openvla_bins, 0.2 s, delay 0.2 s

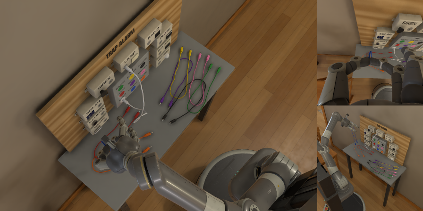R -170 137 1106, -52 -13 84, 63 -72 28, 0, tips 0 -12 159, 30 95 176, 0 7 161, -30 95 176. Base. Camera 1490, 3 -38 -92

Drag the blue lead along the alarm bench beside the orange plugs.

121 158 134 128 128 128 0 128 128 128 128 128 128 128 128 128 128 128 128 128 128 128
